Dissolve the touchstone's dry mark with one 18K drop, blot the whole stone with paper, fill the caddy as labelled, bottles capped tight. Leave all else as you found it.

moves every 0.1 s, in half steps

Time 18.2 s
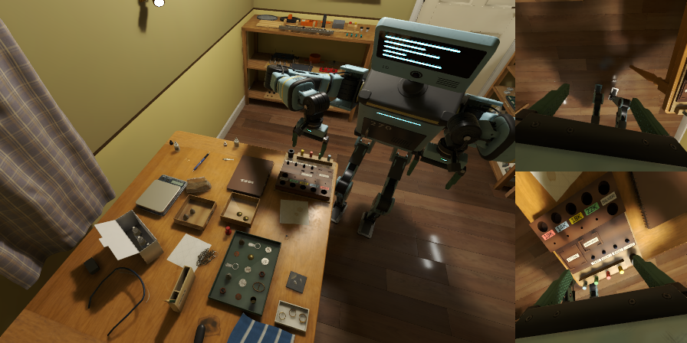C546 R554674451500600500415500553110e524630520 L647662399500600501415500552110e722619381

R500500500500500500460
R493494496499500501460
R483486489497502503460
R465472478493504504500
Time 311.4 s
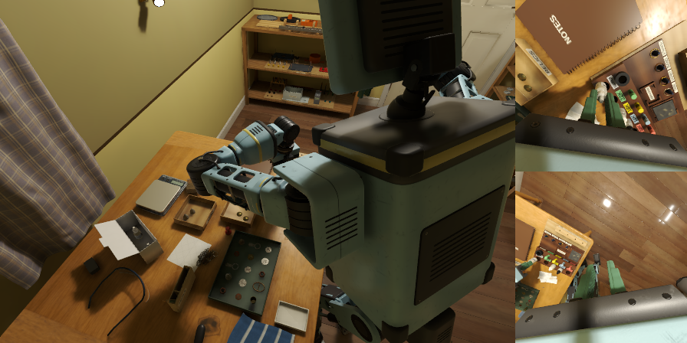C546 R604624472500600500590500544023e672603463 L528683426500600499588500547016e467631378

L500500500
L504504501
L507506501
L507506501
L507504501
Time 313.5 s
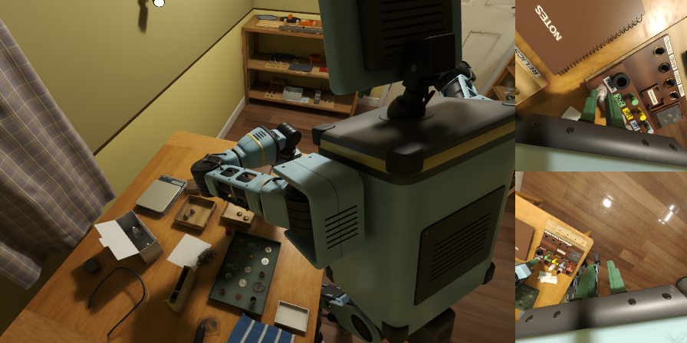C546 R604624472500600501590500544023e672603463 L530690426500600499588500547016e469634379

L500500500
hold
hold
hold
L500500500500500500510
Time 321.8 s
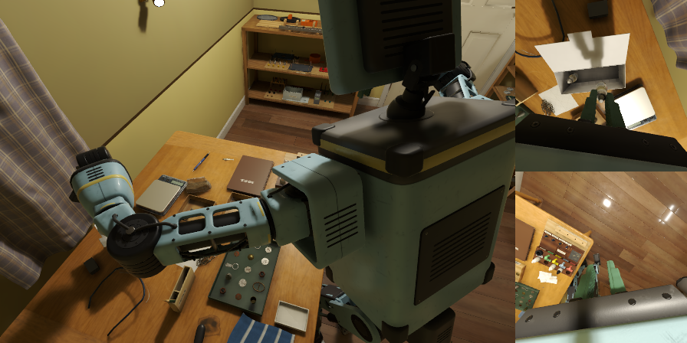C546 R604624472500600500590500544023e672603463 L401666372500600500459500591016e448608310

L557450521499530499500
L580468529499536499500
L601486538500540500500
L611496542501542499500
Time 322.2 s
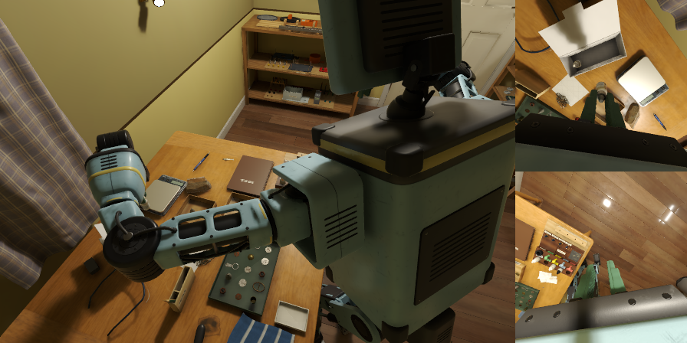C546 R604624472500600500590500544023e672603463 L417658378499600500484500599016e449606307

L616502544500542497500
L616504544499544499500e495502517
L617502545499544499500e492500529
L616500546500544497500e491506538
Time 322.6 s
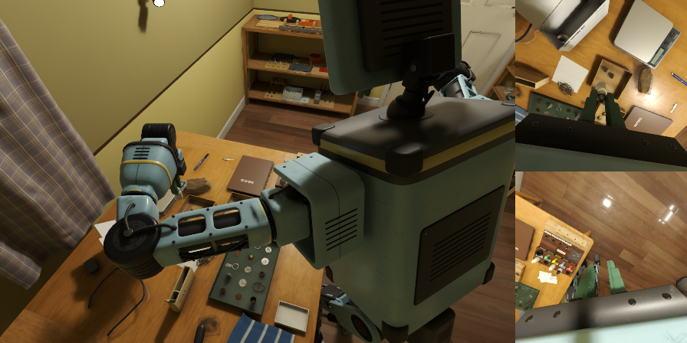C546 R604624472500600500590500544023e672603463 L442658387499600500516500599016e448606310

L617502545500544497500e491516547
L617502545501544499500
L617502545500544500500
L616502544499542499500
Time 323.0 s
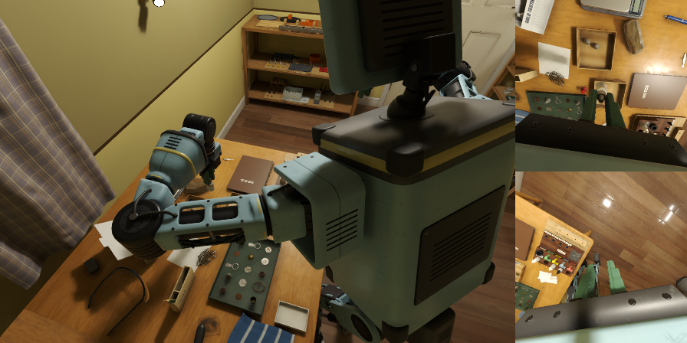C546 R604624472500600500590500544023e672603463 L467658396500600500547500588016e446611322

L617500545499542499500
L614500545500542500500e505518599
L616500544501544499500
L614500542501544499500
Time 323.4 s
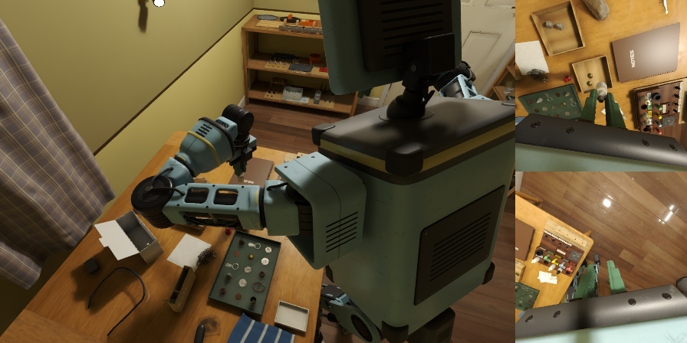C546 R604624472500600500590500544023e672603463 L493658406500600500573500568016e447615344

L616500544500544500500
L614500545500542500500e541500616
L609504542499540499500e545484606
L597510537499536499500e548492592
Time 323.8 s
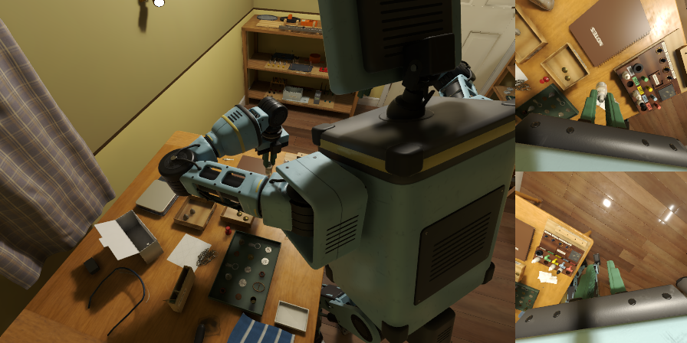C546 R604624472500600500590500544023e672603463 L517658415500600500591501542016e456616369

L574520526501524499500
L550532517501514499500
L534538513501510499500
L527544509500506500500
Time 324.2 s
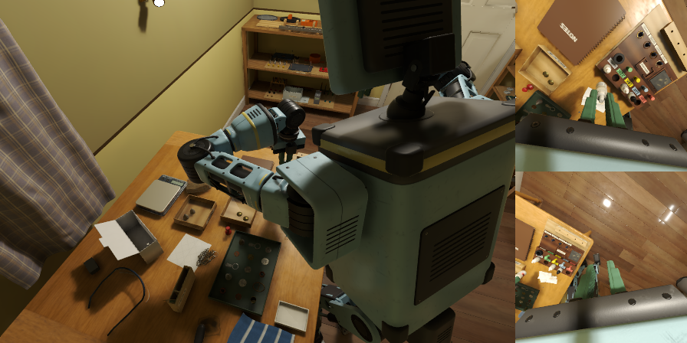C546 R604624472500600500590500544023e672603463 L530664419500600500596500529016e464619379

L524544509500504500500
L524544509500504500500
L524544509500504500500
L524544509500506500500
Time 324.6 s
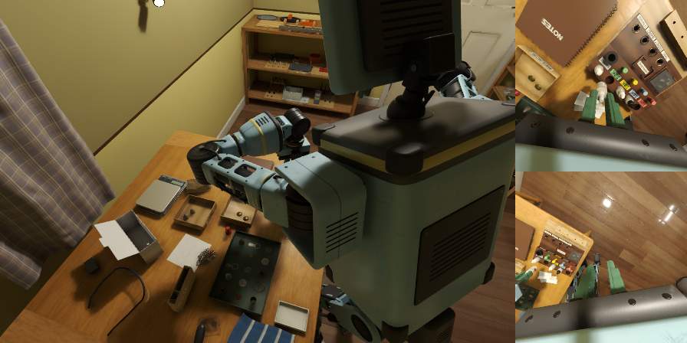C546 R604624472500600501590500544023e672603463 L535674421500600499597500526016e468625382

L524544509
L521540509501504499500
L516530507
L510518504500502500500
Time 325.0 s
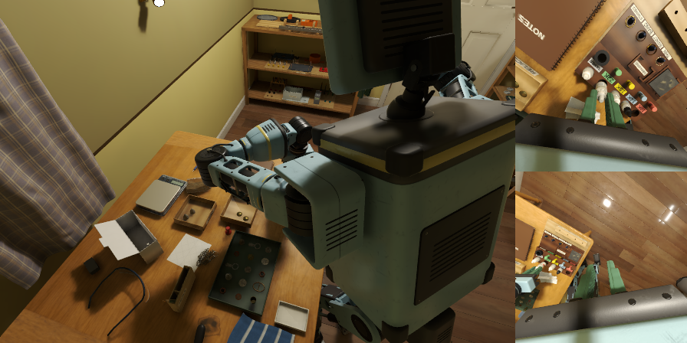C546 R604624472500600500590500544023e672603463 L540682423501600500597500523016e472630384

L506510500
hold
L500500500
hold
L501496501
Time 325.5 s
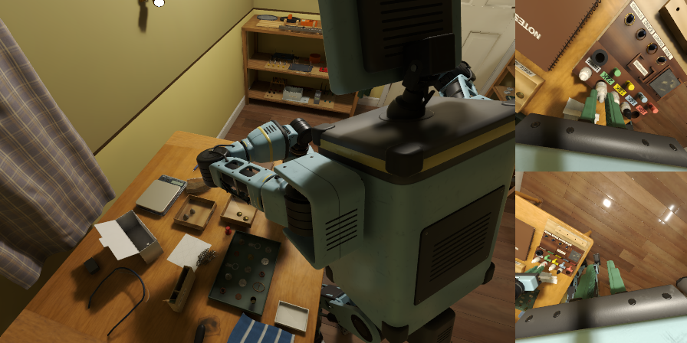C546 R604624472500600500590500544023e672603463 L541683423500600500597500522016e473631385

L504488498
L508476497500502500500e502482510
L518456495500506500500
L529442492500510500500
